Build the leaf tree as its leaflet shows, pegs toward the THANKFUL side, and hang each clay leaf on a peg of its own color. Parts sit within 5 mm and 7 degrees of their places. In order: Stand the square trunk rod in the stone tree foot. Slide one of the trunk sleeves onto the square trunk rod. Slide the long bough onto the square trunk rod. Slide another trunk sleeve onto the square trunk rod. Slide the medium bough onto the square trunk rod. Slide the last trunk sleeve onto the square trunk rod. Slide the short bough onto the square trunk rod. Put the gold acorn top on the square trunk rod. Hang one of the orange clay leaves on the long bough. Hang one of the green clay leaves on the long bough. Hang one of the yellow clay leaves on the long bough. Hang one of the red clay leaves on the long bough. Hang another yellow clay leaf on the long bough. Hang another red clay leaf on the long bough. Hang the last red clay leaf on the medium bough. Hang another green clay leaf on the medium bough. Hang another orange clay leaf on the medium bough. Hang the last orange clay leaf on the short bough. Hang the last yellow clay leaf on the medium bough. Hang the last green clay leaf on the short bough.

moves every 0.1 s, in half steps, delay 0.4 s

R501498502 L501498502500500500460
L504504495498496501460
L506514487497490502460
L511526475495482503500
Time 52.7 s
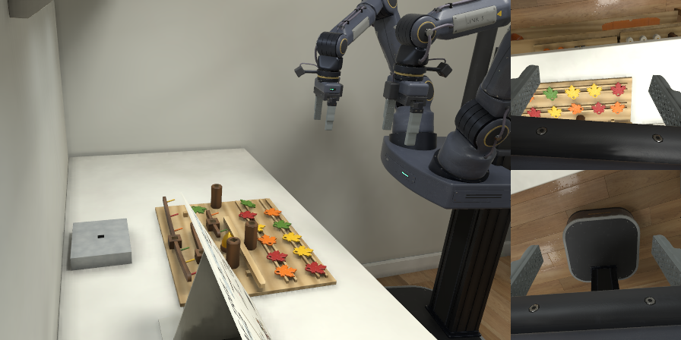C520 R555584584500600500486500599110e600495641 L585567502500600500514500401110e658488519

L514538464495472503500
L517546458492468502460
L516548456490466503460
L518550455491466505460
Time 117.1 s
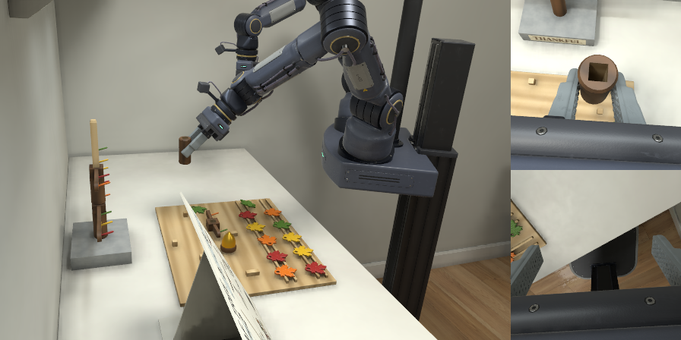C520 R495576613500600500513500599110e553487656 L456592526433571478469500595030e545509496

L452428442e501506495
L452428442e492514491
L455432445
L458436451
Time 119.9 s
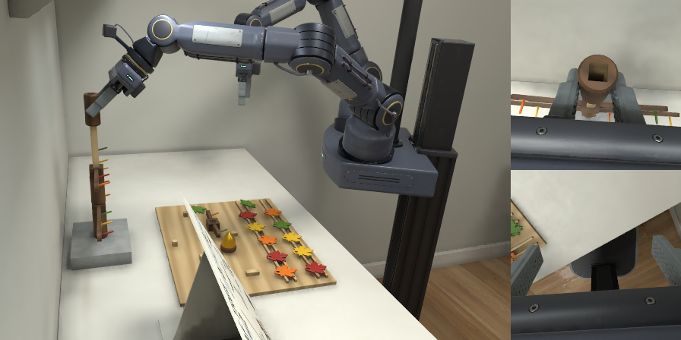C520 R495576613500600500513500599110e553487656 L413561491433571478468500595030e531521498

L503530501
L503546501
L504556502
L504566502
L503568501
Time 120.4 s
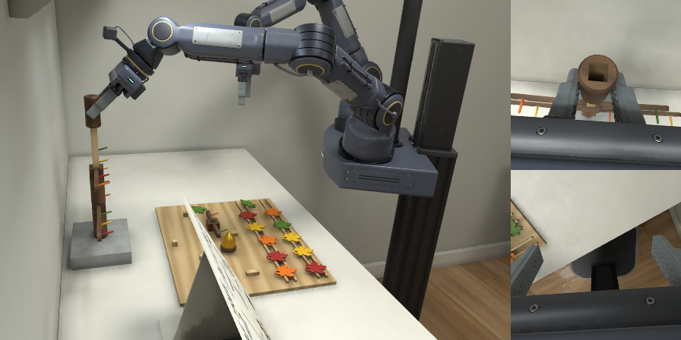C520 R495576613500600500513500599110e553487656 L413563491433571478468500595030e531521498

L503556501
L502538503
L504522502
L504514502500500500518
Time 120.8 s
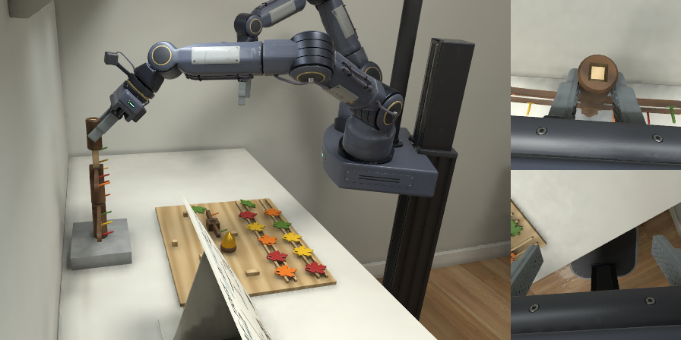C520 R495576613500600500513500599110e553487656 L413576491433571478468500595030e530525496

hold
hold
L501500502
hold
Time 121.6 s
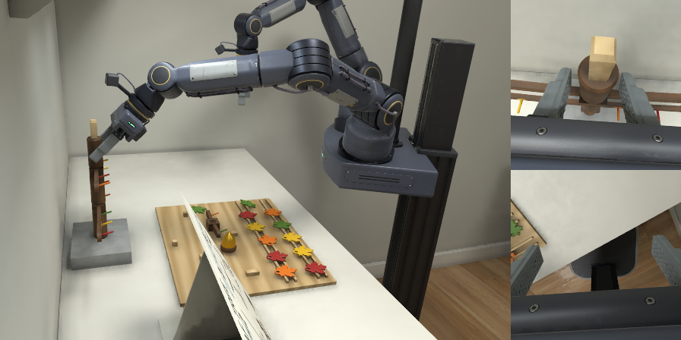C520 R495576613500600500513500599110e553487656 L413585491433571478468500595048e529529495

L544482516
L569476523
L586480529500500500497e559444486
L593502534501500497497
L591530537501500497497
L589550541501500497500
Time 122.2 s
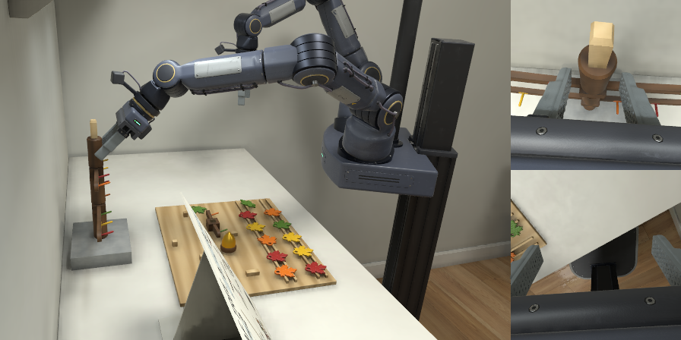C520 R495576613500600500513500599110e553487656 L417584492433571478468500595048e532525494

L588560539501500495500
L584560537e522496490
L584562537502500496500e517506486
L584562537502500496500e512514481
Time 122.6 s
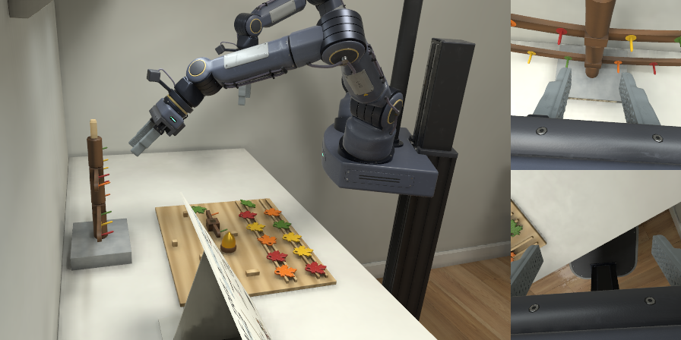C520 R495576613500600500513500599110e553487656 L436584499433571478468500595048e545513493

L584560537e509522479
L581558536501500497500e505530476
L581560536501500495500e501538474
L584562537
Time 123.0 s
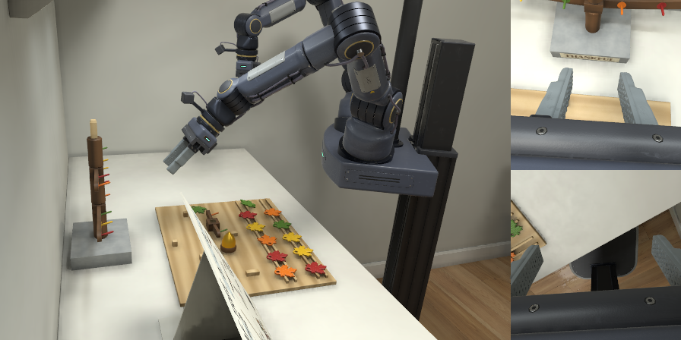C520 R495576613500600500513500599110e553487656 L454598507435573478468500595045e550511491

L581560536501500497500
L569562532501500497500
L553564524501500497500
L525552511
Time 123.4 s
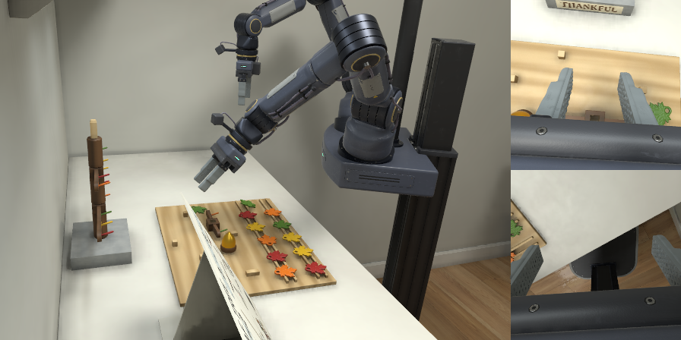C520 R495576613500600500513500599110e553487656 L472612515437575479468500595045e552517486

L504540502
L498522501
hold
hold
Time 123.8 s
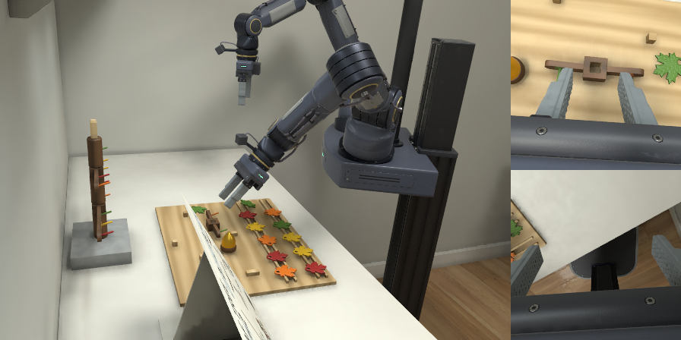C520 R495576613500600500513500599110e553487656 L487626521438576480468500595045e550531480

L496508498
L489522497500502500500
L486528496
L486526496500502500500
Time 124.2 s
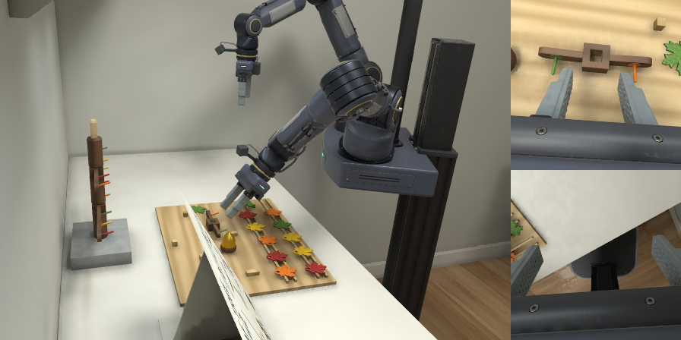C520 R495576613500600500513500599110e553487656 L487631522439576480468500595045e548537479

L487522498
L490520499
L496510500
L500500500500500500500
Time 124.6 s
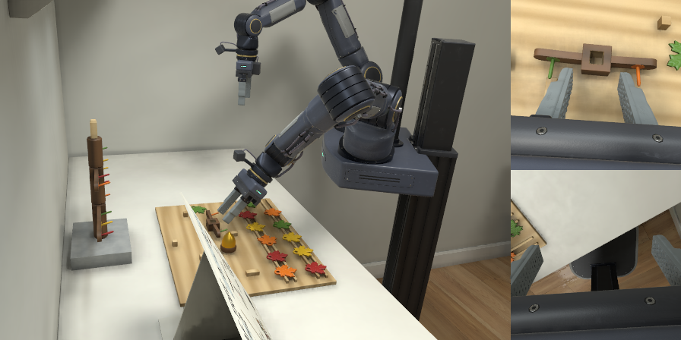C520 R495576613500600500513500599110e553487656 L485636521439576480469500595045e547541478

hold
L501498502500500500477
L501498502
hold
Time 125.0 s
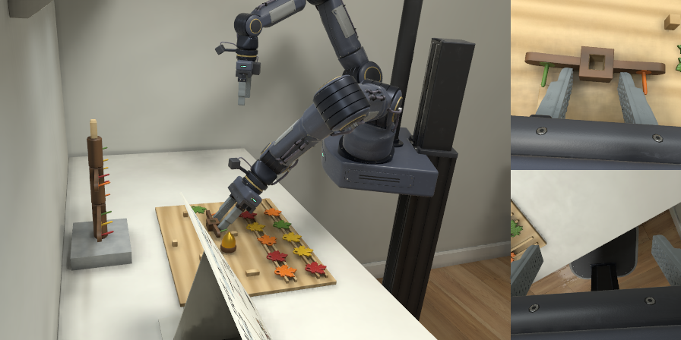C520 R495576613500600500513500599110e553487656 L482640520439577481470500595045e545545478

hold
hold
hold
hold
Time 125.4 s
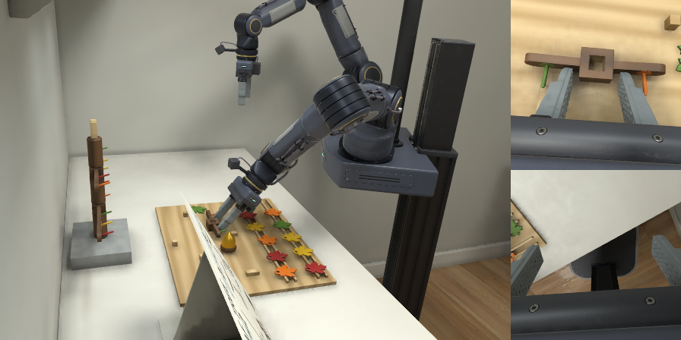C520 R495576613500600500513500599110e553487656 L482640520439577481470500595039e545544478

hold
L503476501
L501452502
L495426499
L485410495
L468406484
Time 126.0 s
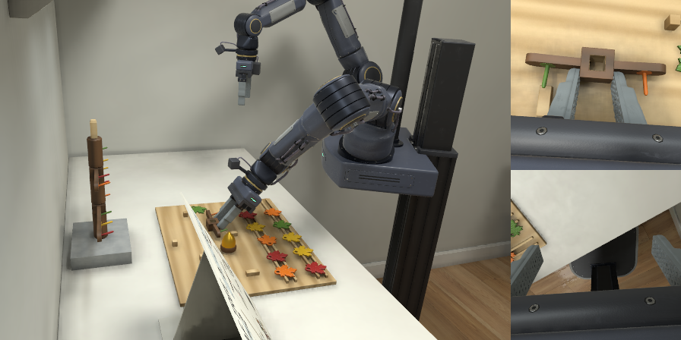C520 R495576613500600500513500599110e553487656 L482639520439577481470500595031e545544478

L450412474e523412535
L441416470e518426538
L438416469500500500500e514432540
L439416471e509444539
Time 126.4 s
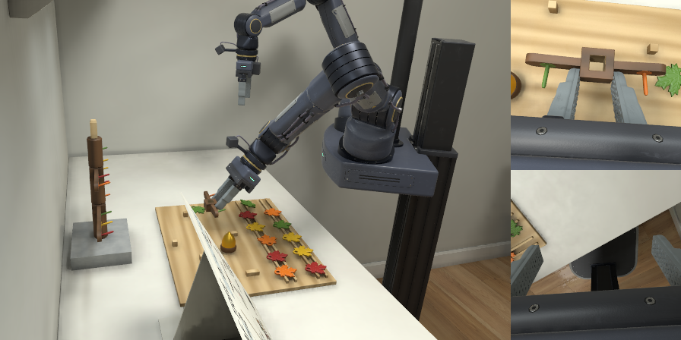C520 R495576613500600500513500599110e553487656 L479623519439577481470500595031e548529481

L439416471e507458533
L436414470e503470526
L437414472e499484514
L440416472e494498506
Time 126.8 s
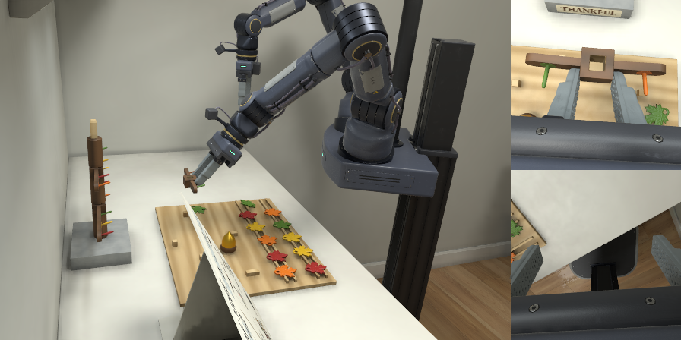C520 R495576613500600500513500599110e553487656 L466605512439577481470500595031e553511490

L438416473e487508501
L438418476e478514499
L439418478e471518498
L439422478
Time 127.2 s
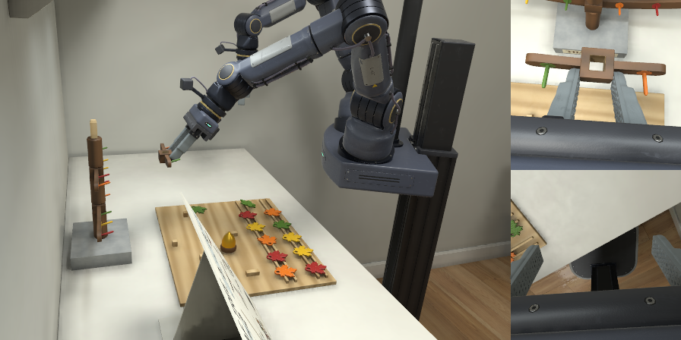C520 R495576613500600500513500599110e553487656 L452586505439577481470500595031e554504495

L440432477498498501500
L451452482
L465470488
L484486496
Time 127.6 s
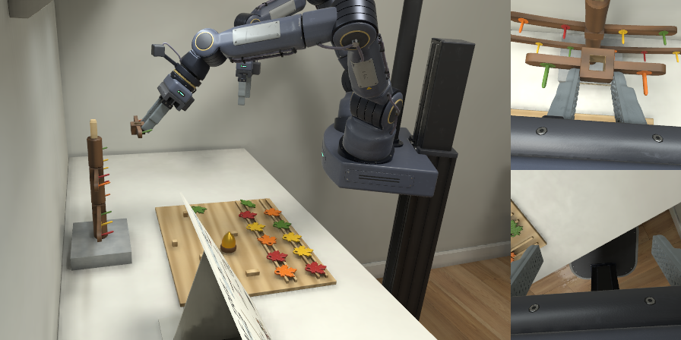C520 R495576613500600500513500599110e553487656 L438569500439577481470500595031e550506495

L498494501
hold
hold
L484498496
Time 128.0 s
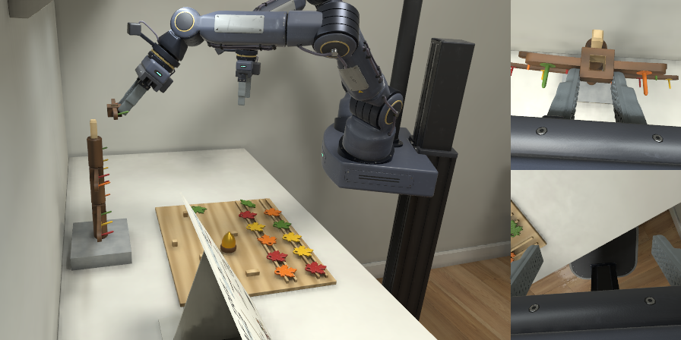C520 R495576613500600500513500599110e553487656 L428560496439577480469500595031e542511497

L465498488
L456500484
L459502485
L475510493499502503500
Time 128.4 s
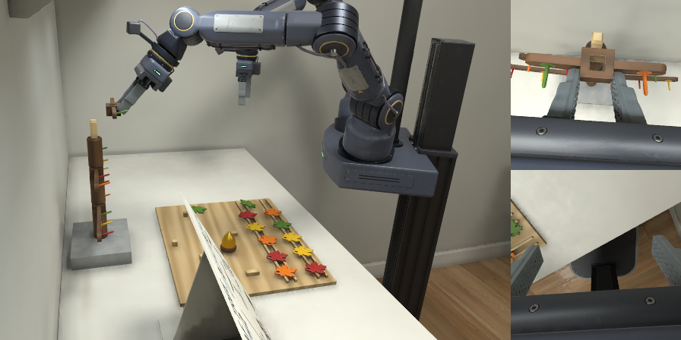C520 R495576613500600500513500599110e553487656 L427559496439577480469500595031e541511497

L493516500
L503516501
L504514502
L504508502
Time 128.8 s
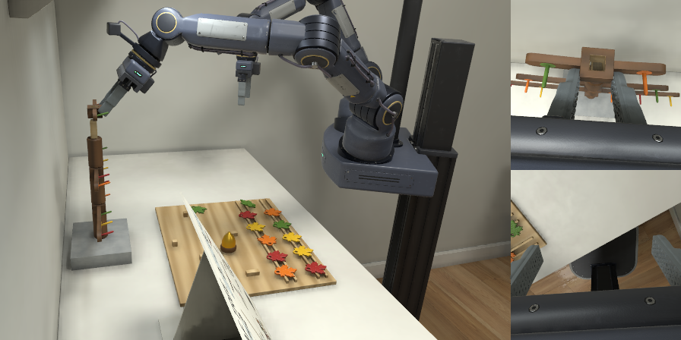C520 R495576613500600500513500599110e553487656 L418561492439577480469500595031e533517499

hold
hold
hold
hold
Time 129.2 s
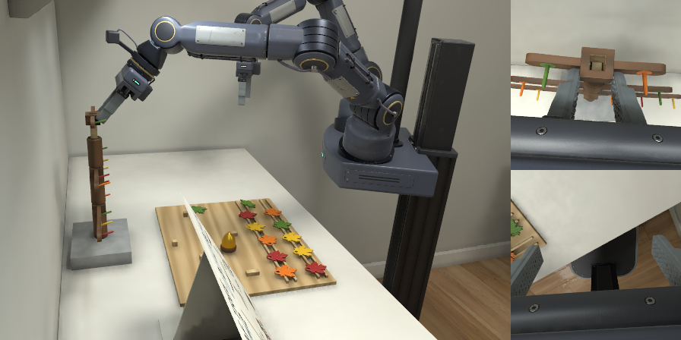C520 R495576613500600500513500599110e553487656 L417565492438576481470500595031e532519498

L501510502
L501524502
L502528503
L502526503
L504520502
L503512501500500500515
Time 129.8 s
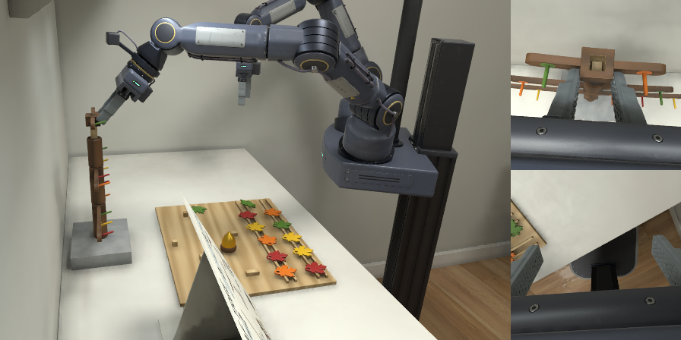C520 R495576613500600500513500599110e553487656 L417566492438576481470500595031e532520498

L503504501
hold
hold
hold
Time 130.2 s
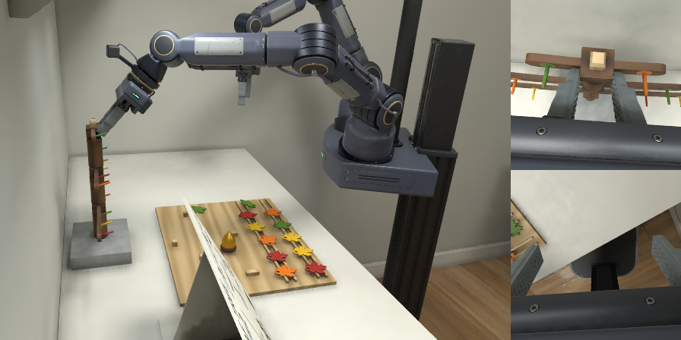C520 R495576613500600500513500599110e553487656 L417572492438576481470500595031e532521497

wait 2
L521490509
L541484515
L563476521
L581478525500498500510
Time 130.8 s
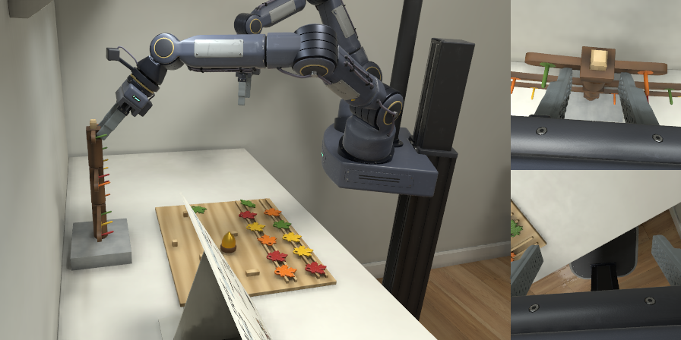C520 R495576613500600500513500599110e553487656 L417573492439576481470500595046e532522497

L591500521500496500500
L590530515500494500500
L586552508501492502500e549468501
L583564503499490503500e539476503
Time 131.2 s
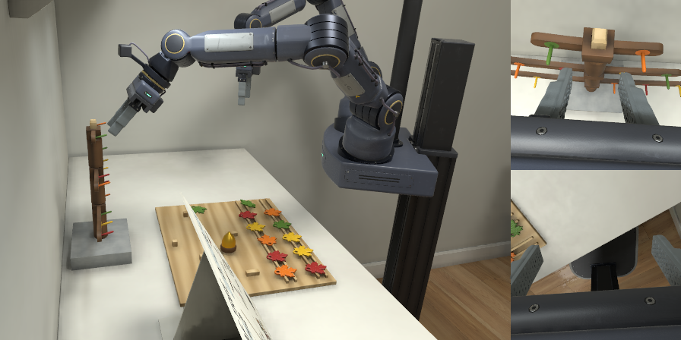C520 R495576613500600500513500599110e553487656 L425570495438576480470500595046e539515495

L578566503498492501500
L578566503498492501500
L577566501499490503500
L579566500499490503500e514506485
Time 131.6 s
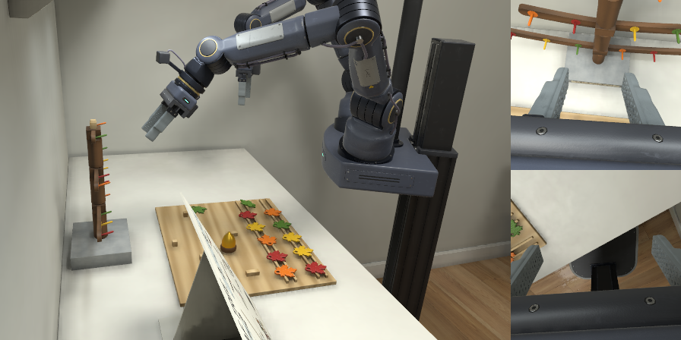C520 R495576613500600500513500599110e553487656 L444575498439576477465500594056e552504496

L579566500499490503500e514520473
L578566499499490503500e511530468
L580566498499490503500e512538461
L577564497499492503500
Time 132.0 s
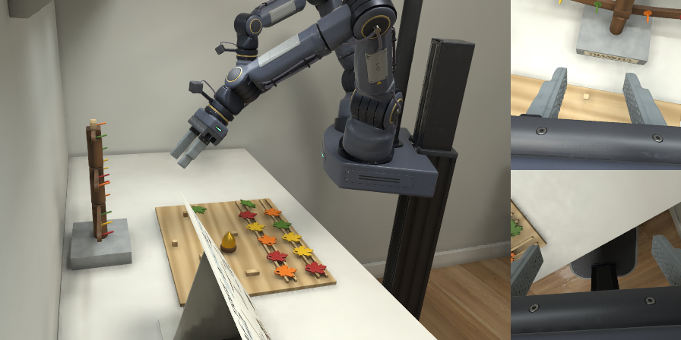C520 R495576613500600500513500599110e553487656 L459589498439574473460501592056e558500497

L577564497499492503500
L576566495498492504500
L561564494497492502500
L544562493498494501500
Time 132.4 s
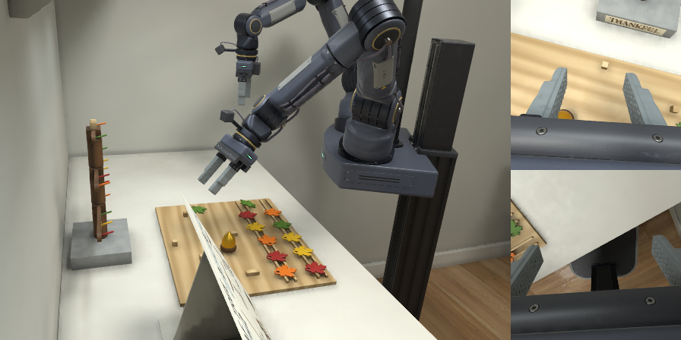C520 R495576613500600500513500599110e553487656 L478605497440573467452500588056e561506490

L519550493
L503538494500498500500
L498518497
hold
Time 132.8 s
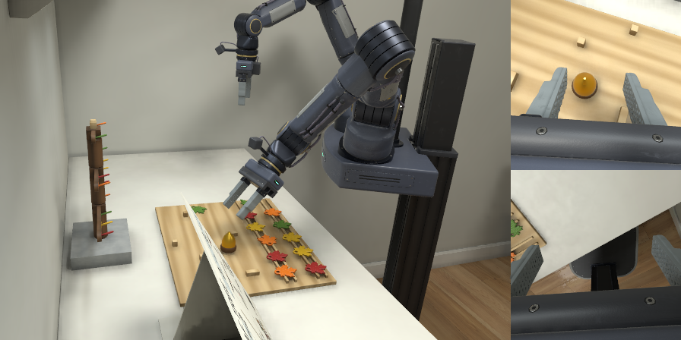C520 R495576613500600500513500599110e553487656 L493620496440571463447500585056e564520480

hold
hold
L494514497
L486528492
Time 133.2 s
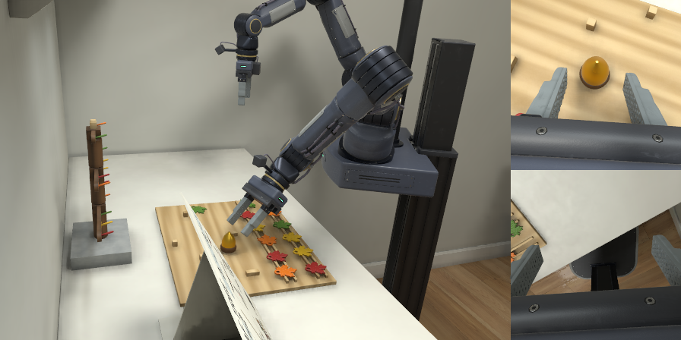C520 R495576613500600500513500599110e553487656 L495629494441571462446500584056e563529475

L483536491
L486534492
L488530491
L489524493
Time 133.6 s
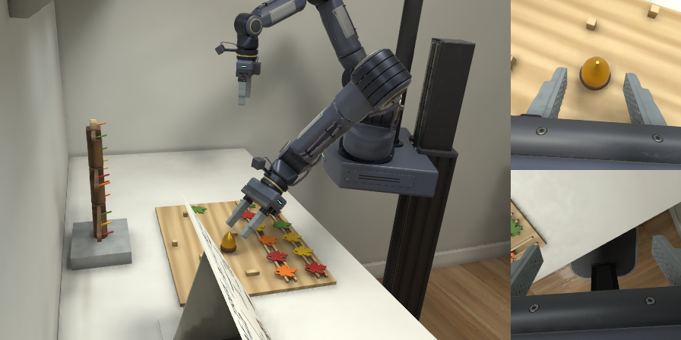C520 R495576613500600500513500599110e553487656 L494631494441571462446500584056e562531475

L495514499
hold
hold
L503496501500500500475
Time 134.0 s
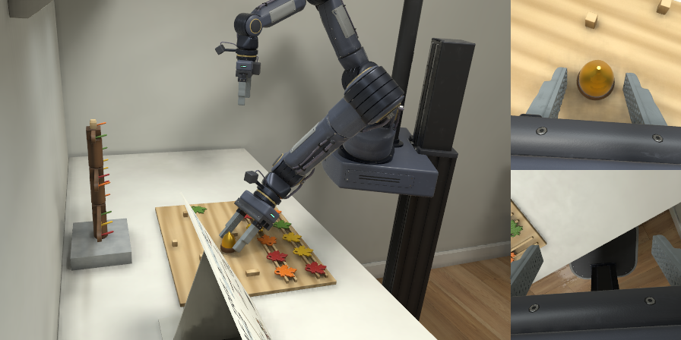C520 R495576613500600500513500599110e553487656 L490639491441571462446500584056e560539473

hold
hold
hold
hold
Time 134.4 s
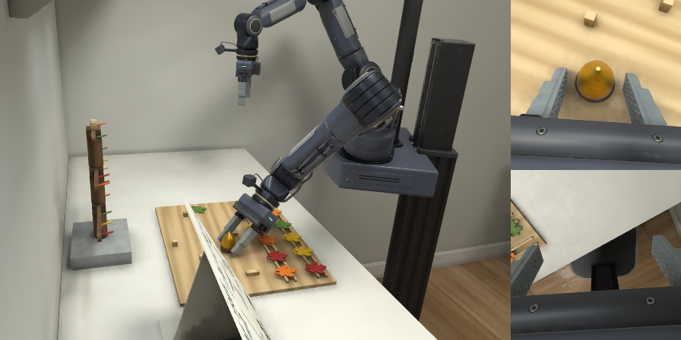C520 R495576613500600500513500599110e553487656 L490640491441571462446500584056e559541473

hold
hold
hold
L501480502
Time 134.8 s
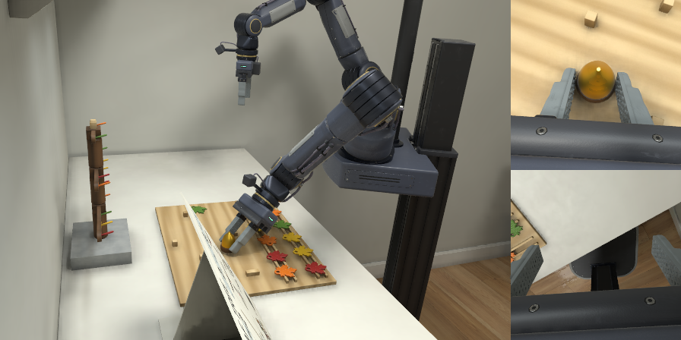C520 R495576613500600500513500599110e553487656 L490640491441571462446500584038e559541473

L501456502498500501490
L495432503
L485414502
L467412503
L447418505
